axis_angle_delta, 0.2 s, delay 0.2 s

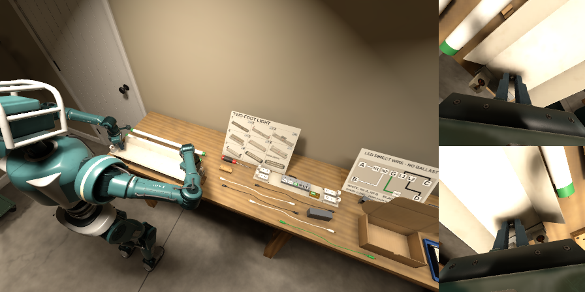R 396 -359 50, -1 -1 -100, 94 -33 -1, 14. L 394 151 55, -2 0 -100, -75 -66 1, 14. Base. Camera -146 -749 1050, 61 24 -76, 38 -92 1

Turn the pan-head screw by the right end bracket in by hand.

right position: 0.1 0.1 -0.1; rotation: 0.02 0.00 1.00 49.1; gripper: 1.4
left position: 0.0 -0.1 0.0; rotation: 0.01 0.00 1.00 45.9
base: 0.0 0.0 0.0
